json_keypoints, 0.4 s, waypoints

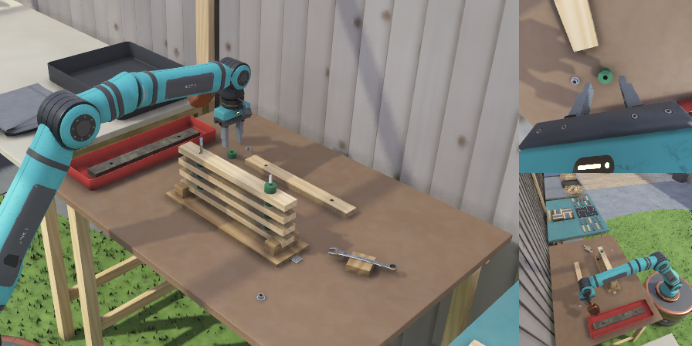R 951 -178 57, 0 0 -100, -98 22 0, 47. Camera -587 -1222 1052, 73 45 -51, 54 -84 3
{"arm": {"points": [951.5, -177.6, 177.0, 983.9, -184.9, 56.9, 918.6, -170.3, 57.1]}}

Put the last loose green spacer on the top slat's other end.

{"arm": {"points": [953.4, -177.4, 138.5, 985.8, -184.6, 18.4, 920.5, -170.0, 18.6]}}
